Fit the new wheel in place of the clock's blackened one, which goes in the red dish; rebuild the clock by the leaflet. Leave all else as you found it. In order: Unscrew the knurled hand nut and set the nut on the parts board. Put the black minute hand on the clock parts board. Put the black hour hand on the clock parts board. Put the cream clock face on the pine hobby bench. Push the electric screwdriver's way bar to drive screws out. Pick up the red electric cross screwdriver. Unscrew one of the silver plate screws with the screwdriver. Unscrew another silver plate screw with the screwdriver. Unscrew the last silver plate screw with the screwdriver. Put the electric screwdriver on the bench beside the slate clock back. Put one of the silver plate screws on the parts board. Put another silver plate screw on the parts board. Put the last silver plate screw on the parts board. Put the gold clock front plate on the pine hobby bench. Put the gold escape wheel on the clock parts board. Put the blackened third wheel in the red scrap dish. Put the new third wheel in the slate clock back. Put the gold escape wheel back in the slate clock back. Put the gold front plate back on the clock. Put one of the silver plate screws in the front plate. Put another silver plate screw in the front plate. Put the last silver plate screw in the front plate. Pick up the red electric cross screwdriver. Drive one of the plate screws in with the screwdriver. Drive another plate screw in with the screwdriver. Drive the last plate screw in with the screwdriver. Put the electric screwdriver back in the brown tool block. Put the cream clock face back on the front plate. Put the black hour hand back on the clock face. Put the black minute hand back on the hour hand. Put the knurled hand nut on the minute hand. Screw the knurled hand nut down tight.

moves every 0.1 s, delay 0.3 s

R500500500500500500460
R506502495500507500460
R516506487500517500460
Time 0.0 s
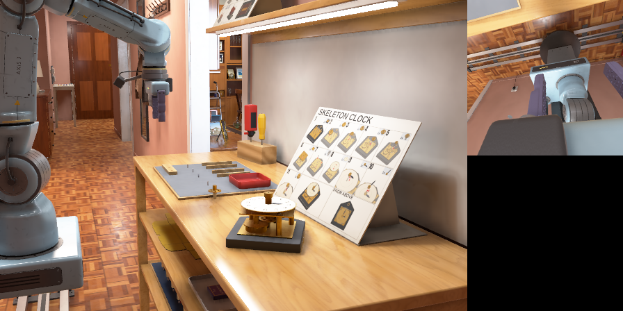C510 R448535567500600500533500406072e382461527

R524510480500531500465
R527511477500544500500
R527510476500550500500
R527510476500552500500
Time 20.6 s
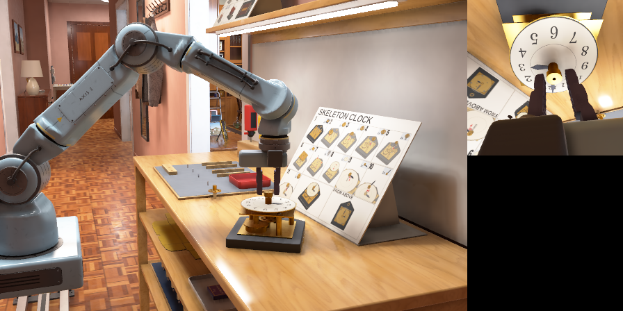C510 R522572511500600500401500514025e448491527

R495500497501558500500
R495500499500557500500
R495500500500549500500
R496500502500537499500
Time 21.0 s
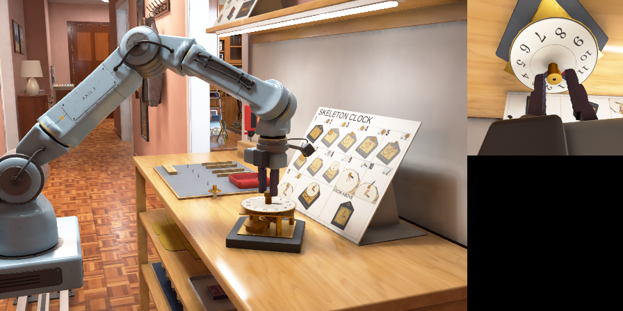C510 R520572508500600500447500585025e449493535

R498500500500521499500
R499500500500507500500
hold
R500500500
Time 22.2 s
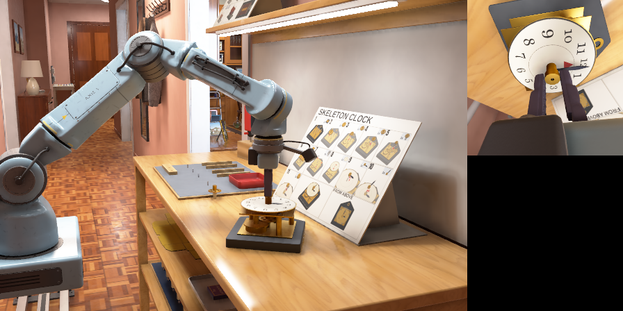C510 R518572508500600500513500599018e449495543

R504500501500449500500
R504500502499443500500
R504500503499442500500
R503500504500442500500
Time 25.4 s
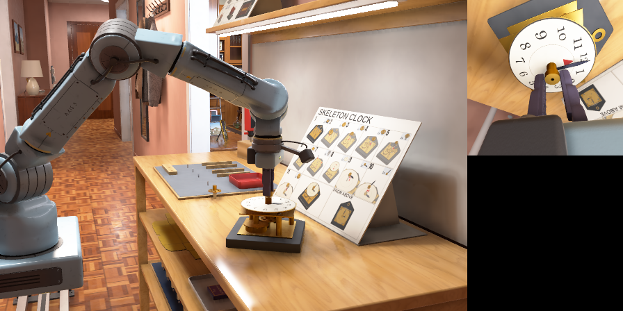C510 R518571509500600500526500597018e443492492

hold
R500497499
R500491499e500491500
R499482499e500482500
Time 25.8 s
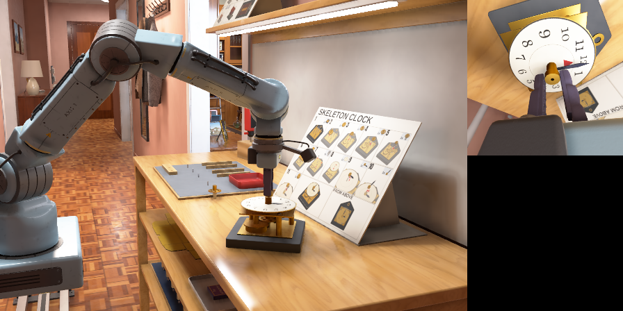C510 R518571509500600501520499598018e443493491

R499477499e499477501
R500475500e499478501
R500477500e500479501
R500482500e501480500
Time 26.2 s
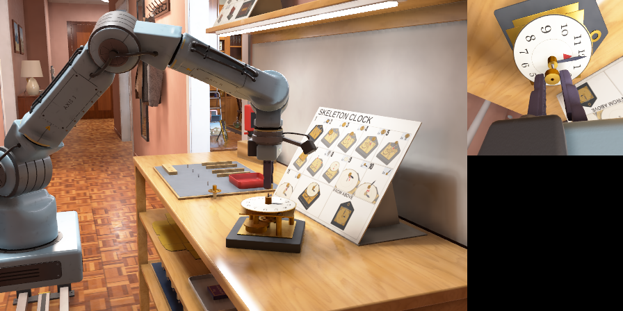C510 R518565508500600500521500598018e443489491

R500489501e502485499
hold
R500500500
hold
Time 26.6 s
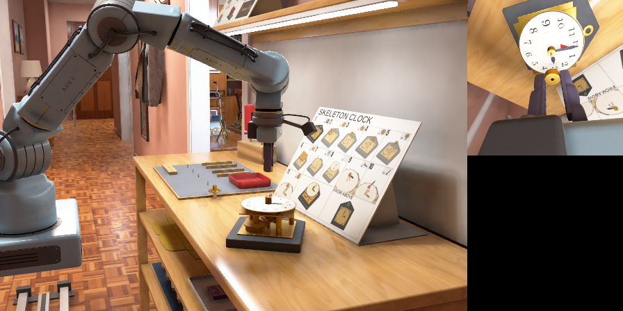C510 R518556508500600500521500598018e443479491

hold
hold
B500504500
B500516500
B500531500
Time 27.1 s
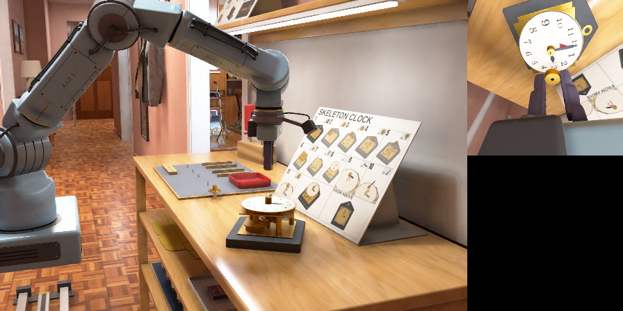C510 R518556509500600500521500598018e443478491

B500539500
B500536500
B500523500
hold
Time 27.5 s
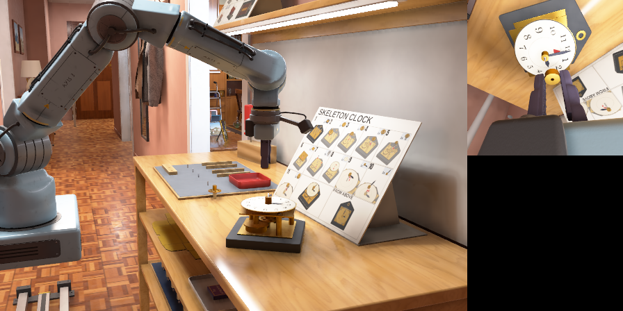C510 R516556514500600500521500598018e441478497

hold
hold
hold
hold
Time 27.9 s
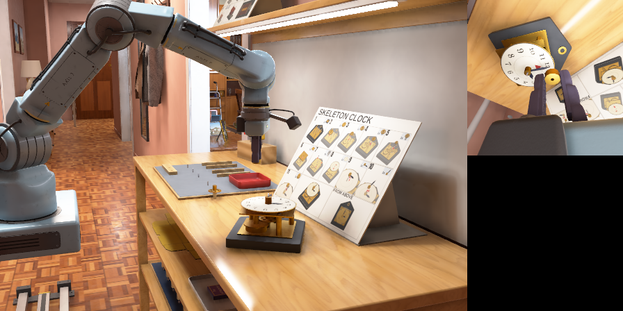C510 R512556525500600500521500598018e437478507

hold
R495503513500504500500
R489507528500508500500
R485509541500514500500
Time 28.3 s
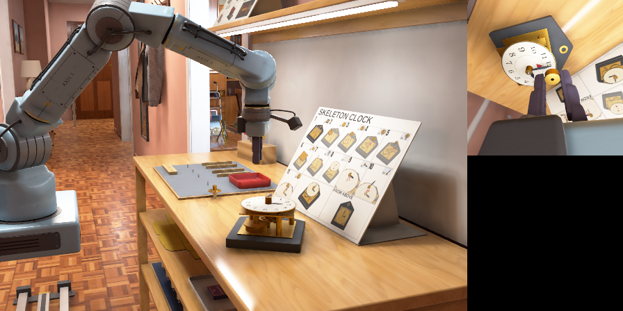C510 R513556524500600500521500598018e438478506

R483510547500521500500
R481511551500524500500
R480511551500525500500
R480511551500525500500
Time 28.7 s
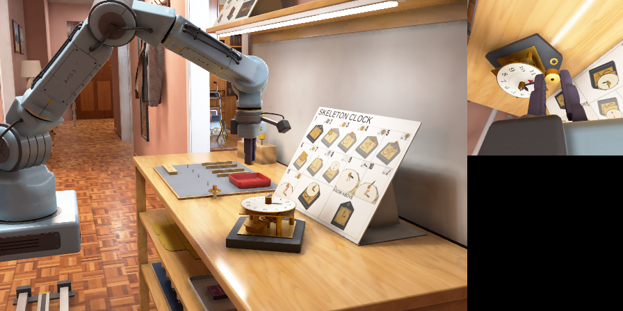C510 R508559537500600500537500593018e437475511

R481512551500525500500
R481511551500524500500
R480511552500525500500
R480512552500525500500
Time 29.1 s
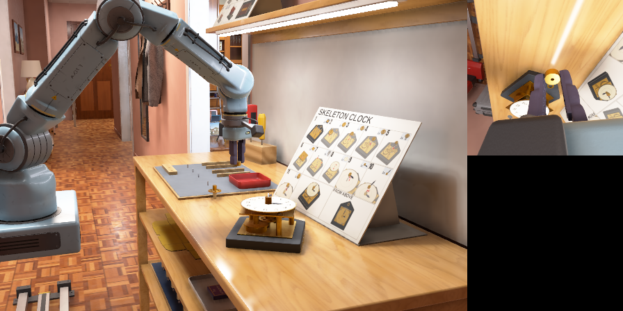C510 R499564560499600500568500573018e437472524

R480512552500525500500
R481512551500525499500
R480512551500525499500
R481514550501524500500
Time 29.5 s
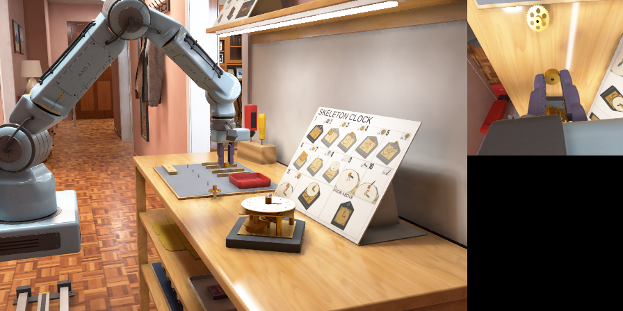C510 R491569582499600500590501543018e438471539

R482518548501524500500
R486529538500523500500
R490538526500521500500
R495536514500515500500
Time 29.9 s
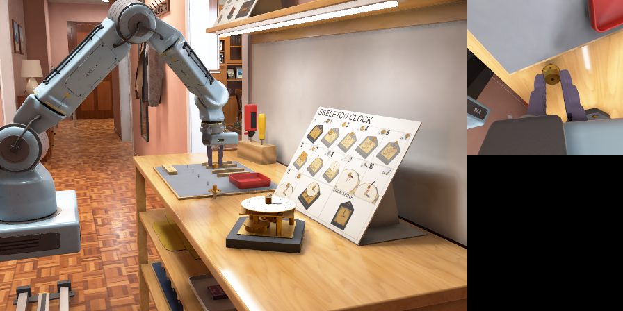C510 R482575604500600500600500507018e438473555

R499527504500508500500
R500517499
R500512499
R500505500
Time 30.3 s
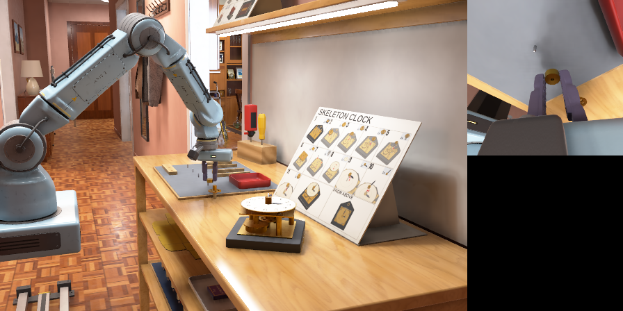C510 R478590613500600500598500481018e440480569

hold
R500502500500500500500
hold
hold
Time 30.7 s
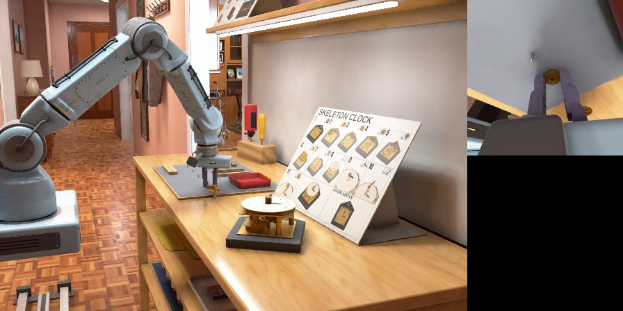C510 R478593613500600500598500479018e442483570

R500501500500500500510
R499499500500500500507
R498498501
R498495501
R499486499e497493492
R501475495
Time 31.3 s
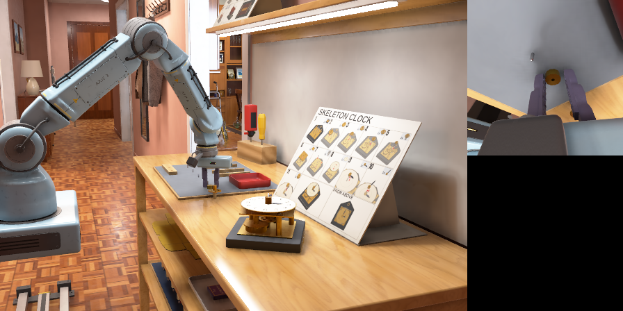C510 R478594613500600500598500479026e442483570

R506467483
R511468470
R517476455
R521486446
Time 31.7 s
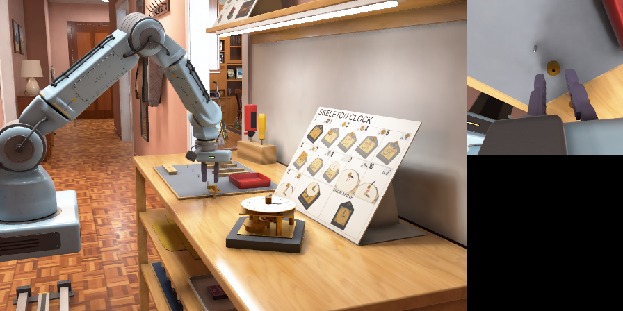C510 R478587612500600500598500479026e440480567

R522491442
R522492441
R522492441
R523493441
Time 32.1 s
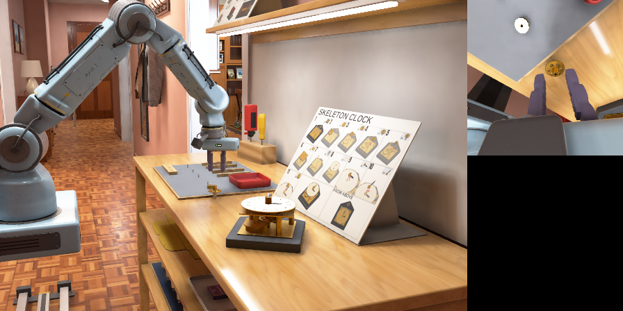C510 R485577595500600500598500479026e438473554

R522492442
R522492442
R522492441
R522492441
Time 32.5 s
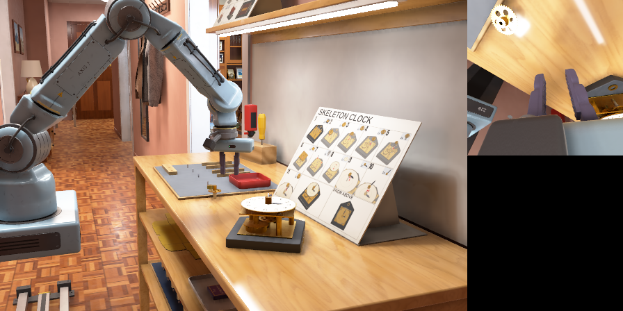C510 R494574569500600500598500479026e438471539

R522492442
R522492442
R521492443
R520493447
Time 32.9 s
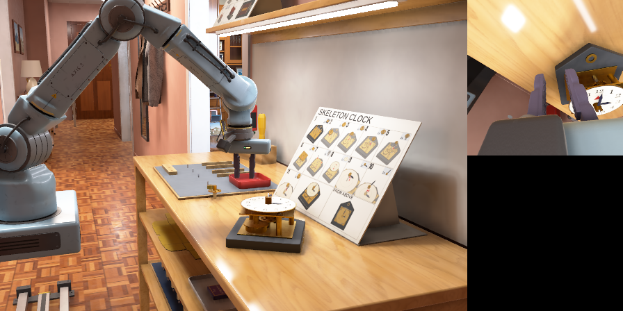C510 R504570544500600500598500479026e439473526

R516494457
R511496470
R505498486
hold
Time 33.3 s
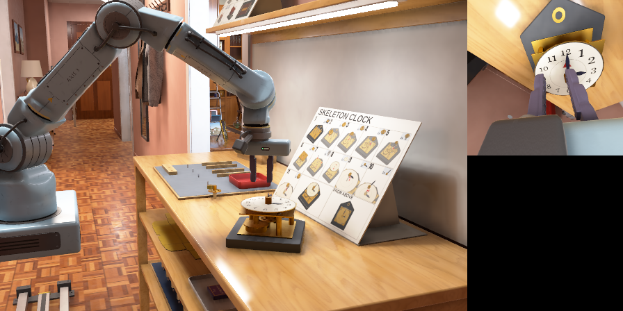C510 R513566520500600501598500479026e441478515

hold
R500500500
R501501500500500500495
R501507501
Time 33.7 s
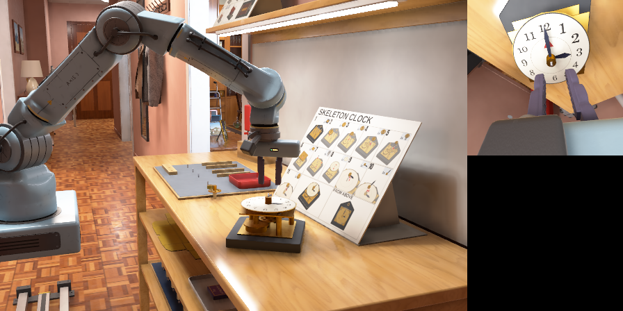C510 R516565511500600501598500479026e442480511

R501513502
R501516501
R500515500
R501512500
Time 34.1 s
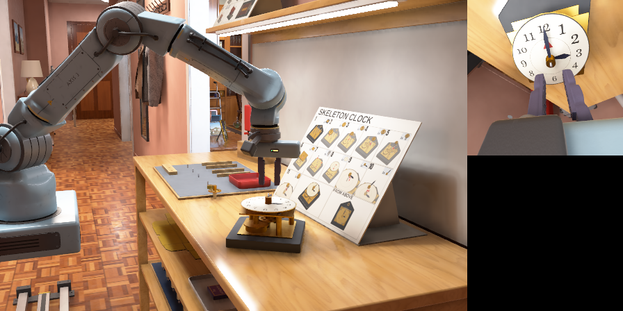C510 R517567512500600500598500479021e443481511

R501509500
R501506500
hold
hold
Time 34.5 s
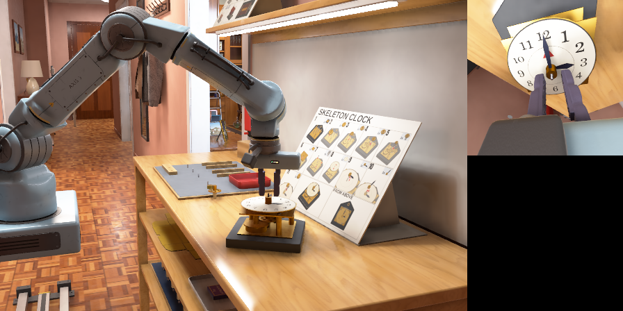C510 R517573512500600501598500479021e445483511

hold
R501499500500500500479
hold
R501500500
hold
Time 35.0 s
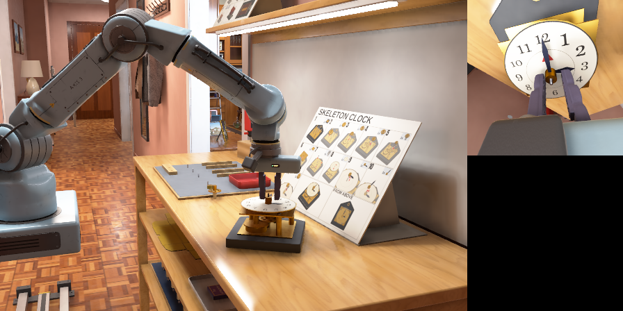C510 R517574512500600500598500479021e445484511

hold
hold
hold
R500492500
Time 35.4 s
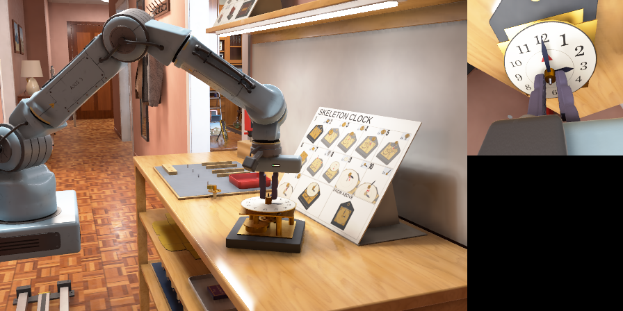C510 R517574512500600500598500479013e446484511

R500484500
R499479501
R498478504
R492481514
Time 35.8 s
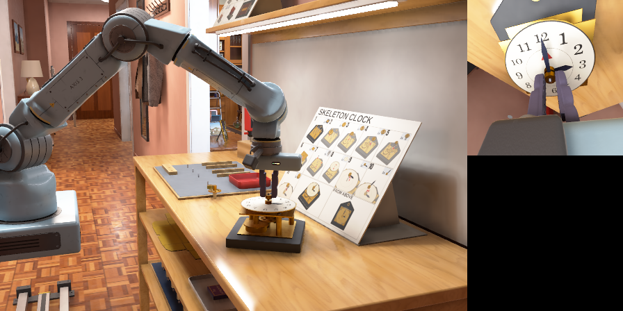C510 R518572512500600500598500479013e445484511

R484486527
R476495541e485480515
R471504550
R468508553
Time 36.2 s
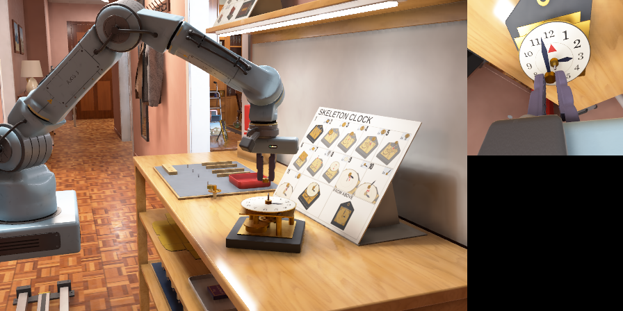C510 R515564516500600500598500479013e442479513

R467508554
R467508555
R467509556
R468509554
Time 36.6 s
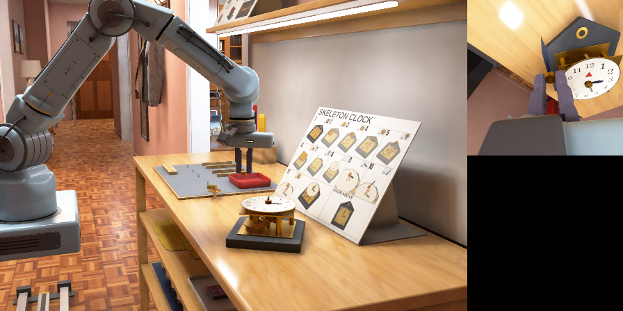C510 R502565537500600500598500479013e435471522

R468508554
R467508555
R467509555
R468512555
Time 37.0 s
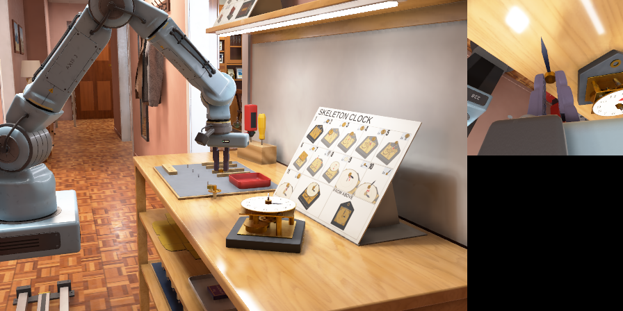C510 R488569561500600500598500479013e431466533

R470517552
R475530543
R481541532
R489539518
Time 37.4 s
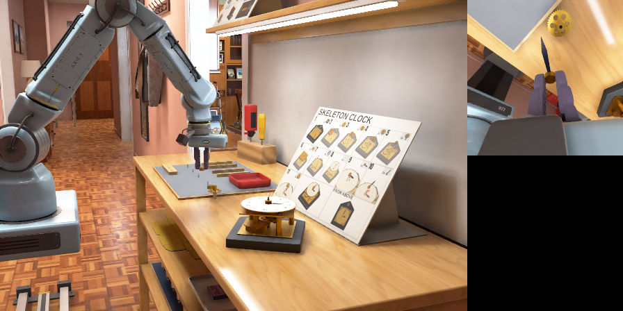C510 R474573585500600500598500479013e429464547

R495531507
R499520501
R500513500
R500506500
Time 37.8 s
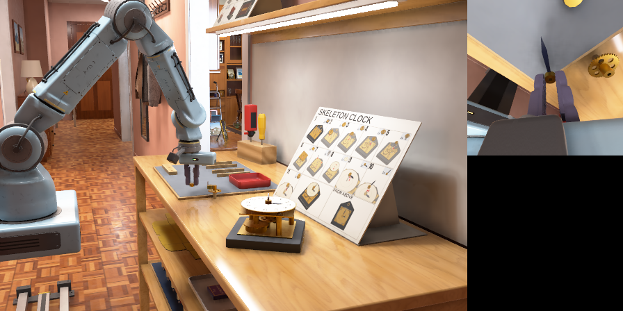C510 R466589597500600500598500479013e434471560

hold
hold
R500500500500500500510
R500499500500500500508
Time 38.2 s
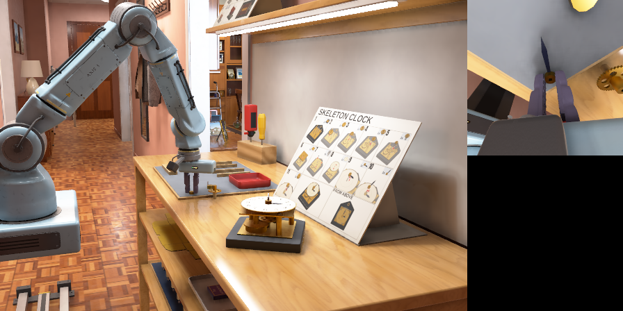C510 R466594597500600500598500479013e437474562

R499499500
R498497500
R498486501
R500472500
R502457496
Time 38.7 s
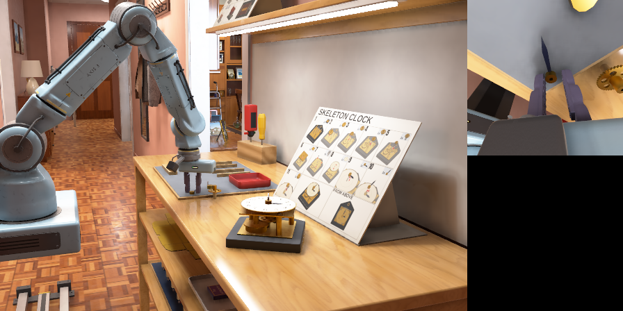C510 R466593597500600500598500479021e437474562

R506448490
R513452478
R521464465
R528479454
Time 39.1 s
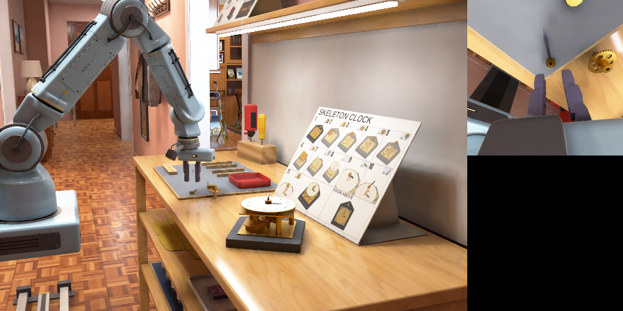C510 R466582596500600500598500479021e431468558

R531491448
R532499446
R532501445
R532502446
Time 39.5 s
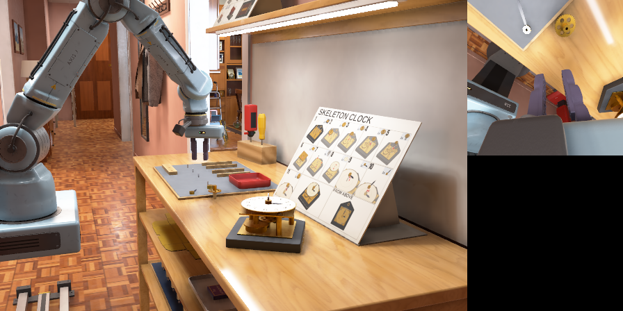C510 R474566583500600500598500479021e424461546

R533502446e514512471
R533502446
R532501447
R531501446
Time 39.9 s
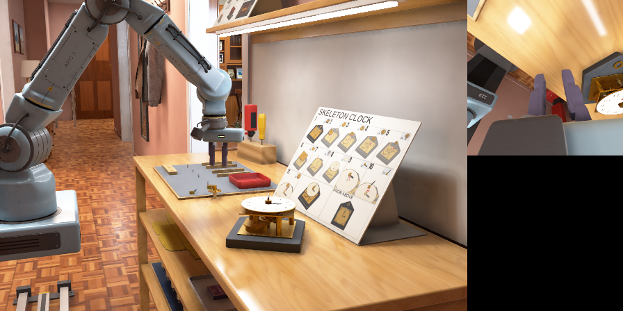C510 R488566559500600501598500479021e429464534

R531501447
R531501448
R530501450
R523501460
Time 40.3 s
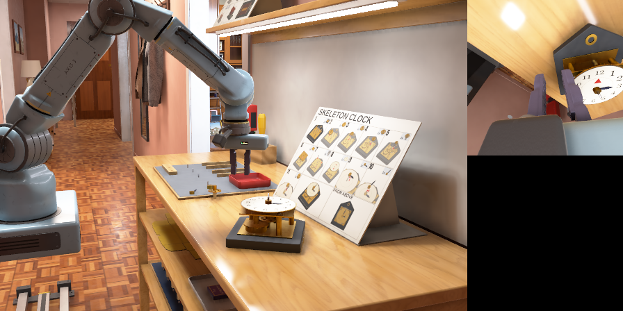C510 R502566536500600501598500479021e435471522

R515501474
R508501487
hold
R500500500
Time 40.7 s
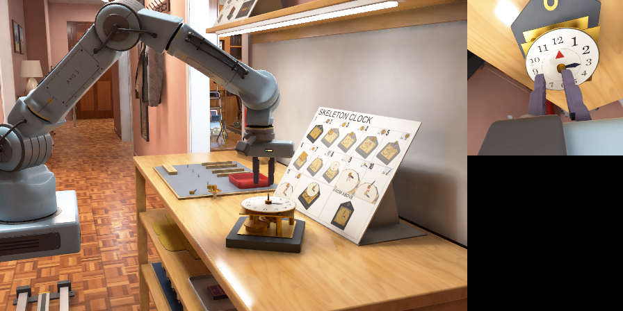C510 R515567515500600501598500479021e442479513

hold
R500501500
R500507500
R500514500
R501517500
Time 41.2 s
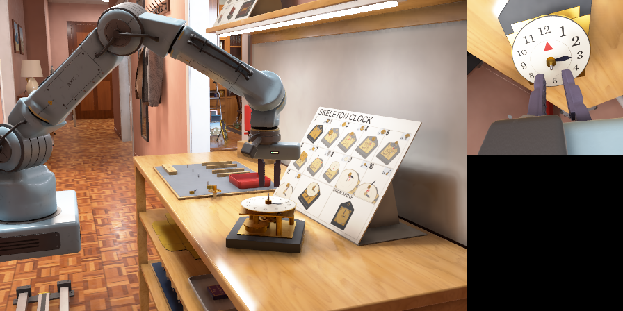C510 R517567512500600501598500479021e443481511

R501516501499501500500
R501512500
R501509500500500500500
hold
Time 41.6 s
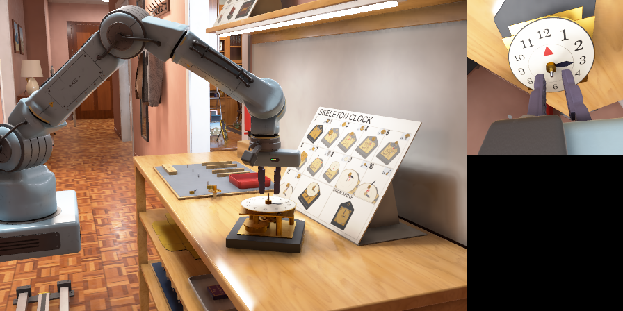C510 R517572512500600501598500479021e444483511

hold
hold
hold
R501500500500500500479
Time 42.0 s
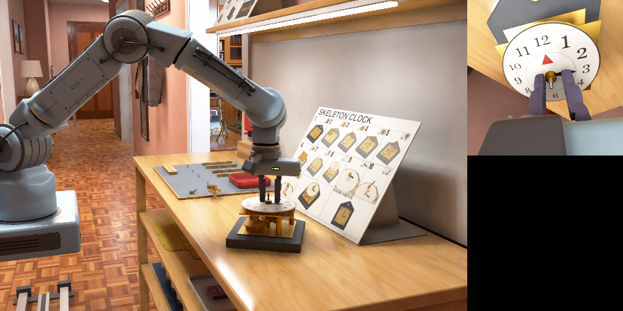C510 R517576512500600500598500479021e446485511

hold
hold
hold
hold
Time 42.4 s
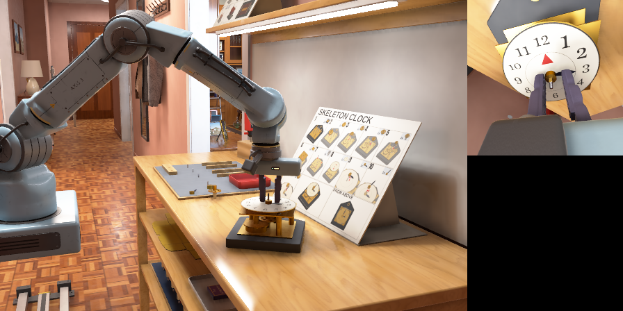C510 R517576512500600500598500479018e446485511

hold
hold
R500492499
R500485499
R500481500
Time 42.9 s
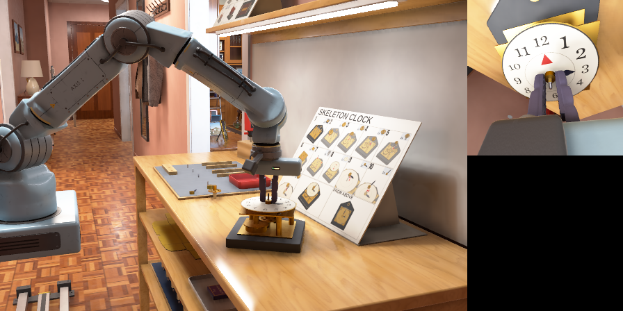C510 R518576512500600500598500479013e446485511

R500481501
R498476507
R495474516
R490481534
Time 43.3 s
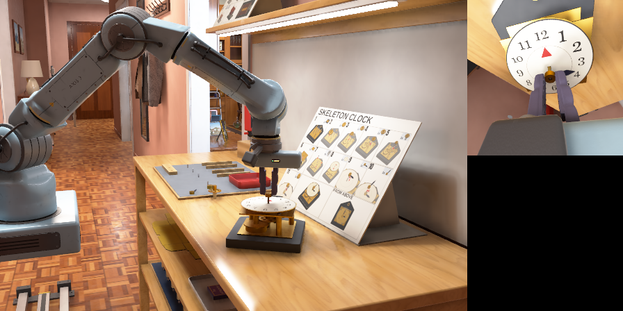C510 R517571512500600500598500479013e444483511

R486491550
R484496560
R482498561
R482499562
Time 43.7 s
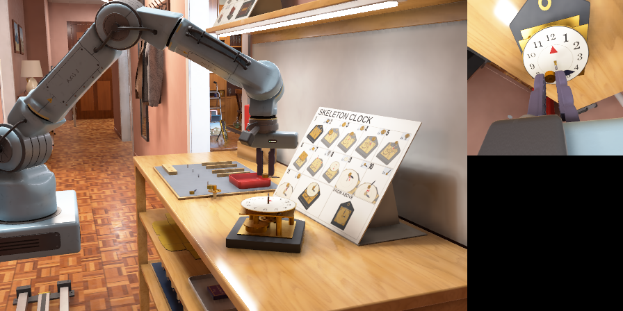C510 R515561519500600500598500478013e441477516

R482499563e495492526
R482499564e496494526
R482498563
R481499564
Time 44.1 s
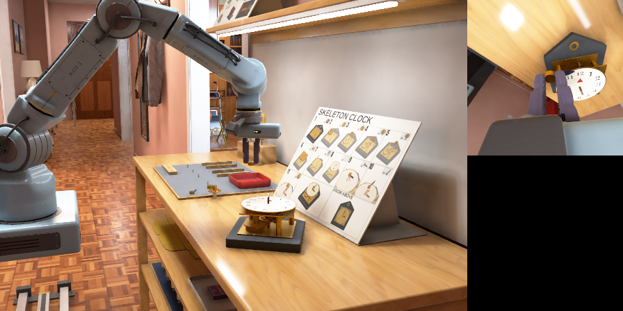C510 R508560545500600500598500479013e437471528

R481500563
R482502562
R483508561
R485524552
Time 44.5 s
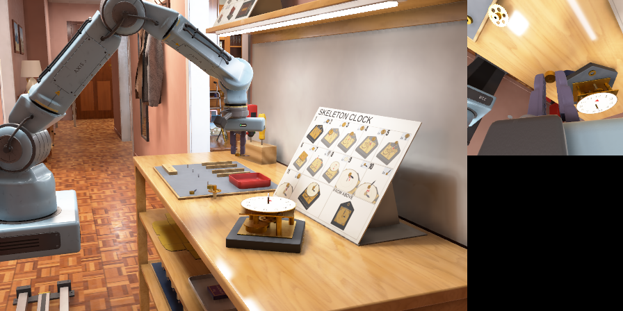C510 R499559573500600500598500479013e435469541

R488540540
R494553524
R498557510
R500549502
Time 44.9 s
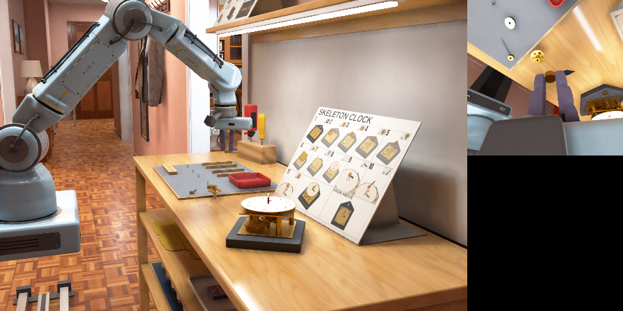C510 R492564598500600499598500479013e437472555

R500536500
R500522500
R500513499
R500506499
